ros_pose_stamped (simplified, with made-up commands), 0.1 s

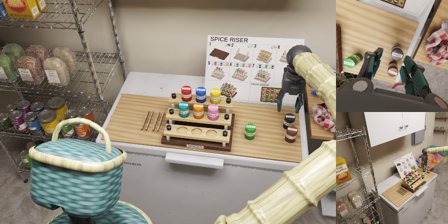R 762 -568 134, -1 1 -100, -12 -99 -1, 56. Camera -277 -271 1077, 72 14 -68, 11 -99 -8
pose: {position: {x: 0.7620, y: -0.5681, z: 0.1337}, orientation: {x: -0.998, y: 0.060, z: 0.007, w: 0.004}}
gripper: {position: 0.0555}

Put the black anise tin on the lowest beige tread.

pose: {position: {x: 0.7636, y: -0.5836, z: 0.1121}, orientation: {x: -0.998, y: 0.060, z: 0.005, w: 0.001}}
